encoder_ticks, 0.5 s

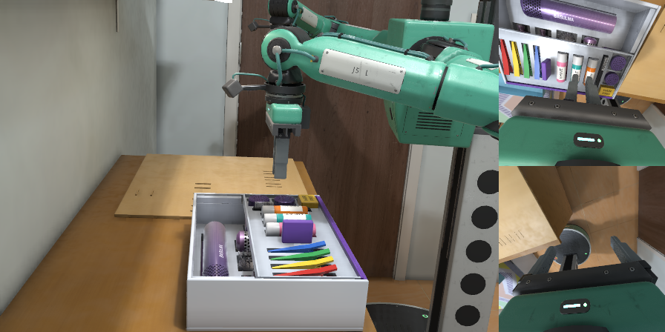R joints 96 58 -77 123 -77 103 -113, 458 -252 242, 0 0 -100, 0 -100 0, 110. L joints 103 99 -94 114 92 -100 26, 390 575 174, 0 0 -100, 19 -98 0, 15. Torso joints 572. Base. Camera 338 1508 448, 11 -95 -28, -99 -12 5
3140,2702,1177,3450,1168,3225,768,110,3225,3172,983,3340,3092,913,2346,15,572,0,0,2048

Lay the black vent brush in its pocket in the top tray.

3140,2703,1177,3450,1168,3225,768,110,3231,3170,1003,3365,3107,889,2374,55,572,0,0,2048
